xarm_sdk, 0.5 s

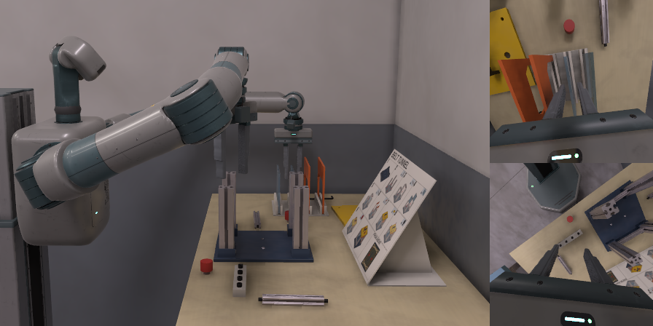R 473 -97 278, 0 0 -100, 68 73 0, 64. L 665 554 121, 0 0 -100, -100 1 0, 30. Base. Camera 519 -1511 580, -1 98 -20, 100 1 0
right.set_servo_cartesian([473.5, -97.3, 277.5, 179.9, -0.1, 137.2])
right.set_gripper_position(425)
left.set_servo_cartesian([664.5, 554.3, 121.0, -180.0, 0.2, -90.5])
left.set_gripper_position(202)
base.move(0.0, 0.0, 0.0)

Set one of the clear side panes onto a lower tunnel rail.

right.set_servo_cartesian([473.4, -97.2, 277.5, 179.9, -0.1, 137.2])
left.set_servo_cartesian([664.7, 554.3, 120.8, -180.0, 0.1, -90.5])
left.set_gripper_position(2)
